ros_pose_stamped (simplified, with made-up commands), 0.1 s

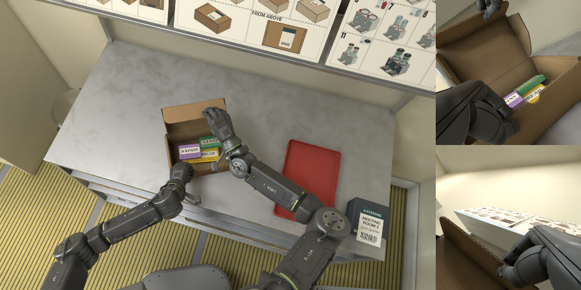R 634 -177 953, 85 37 -38, 34 17 92, 0, tips 14 33 104, 17 43 106, 4 43 105, -10 41 103, -23 40 92. L 500 -107 787, 22 -30 -93, -96 10 -26, 0, tips 14 -33 103, 18 -43 106, 3 -41 103, -10 -38 101, -23 -39 91. Base. Camera 158 -130 1829, 38 -7 -92, -14 -99 2
right_pose: {position: {x: 0.6335, y: -0.1769, z: 0.9526}, orientation: {x: 0.448, y: 0.700, z: 0.461, w: 0.311}}
right_gripper: {position: 0.0000}
right_thumb: {thumb_x: 0.0141, thumb_y: 0.0331, thumb_z: 0.1041}
right_index: {index_x: 0.0174, index_y: 0.0434, index_z: 0.1059}
right_middle: {middle_x: 0.0043, middle_y: 0.0426, middle_z: 0.1048}
right_ring: {ring_x: -0.0105, ring_y: 0.0406, ring_z: 0.1032}
right_little: {little_x: -0.0230, little_y: 0.0395, little_z: 0.0919}
left_pose: {position: {x: 0.4998, y: -0.1066, z: 0.7872}, orientation: {x: 0.645, y: -0.741, z: 0.187, w: 0.014}}
left_gripper: {position: 0.0000}
left_thumb: {thumb_x: 0.0142, thumb_y: -0.0326, thumb_z: 0.1033}
left_index: {index_x: 0.0176, index_y: -0.0427, index_z: 0.1056}
left_middle: {middle_x: 0.0027, middle_y: -0.0407, middle_z: 0.1029}
left_ring: {ring_x: -0.0098, ring_y: -0.0384, ring_z: 0.1013}
left_little: {little_x: -0.0228, little_y: -0.0388, little_z: 0.0911}
base: {forward: 0.0000, left: 0.0000, turn_left: 0.000}

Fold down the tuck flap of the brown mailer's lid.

right_pose: {position: {x: 0.6602, y: -0.1766, z: 0.9387}, orientation: {x: 0.445, y: 0.698, z: 0.464, w: 0.315}}
right_thumb: {thumb_x: 0.0181, thumb_y: 0.0631, thumb_z: 0.0871}
right_index: {index_x: 0.0154, index_y: 0.0244, index_z: 0.0969}
right_middle: {middle_x: 0.0042, middle_y: 0.0349, middle_z: 0.1010}
right_ring: {ring_x: -0.0095, ring_y: 0.0344, ring_z: 0.0999}
left_pose: {position: {x: 0.4990, y: -0.1061, z: 0.7868}, orientation: {x: 0.645, y: -0.741, z: 0.186, w: 0.015}}
left_thumb: {thumb_x: 0.0113, thumb_y: -0.0565, thumb_z: 0.0904}
left_index: {index_x: 0.0156, index_y: -0.0235, index_z: 0.0956}
left_middle: {middle_x: 0.0037, middle_y: -0.0327, middle_z: 0.0979}
left_ring: {ring_x: -0.0090, ring_y: -0.0354, ring_z: 0.0993}
left_little: {little_x: -0.0228, little_y: -0.0387, little_z: 0.0910}
base: {forward: 0.0000, left: 0.0000, turn_left: -0.001}
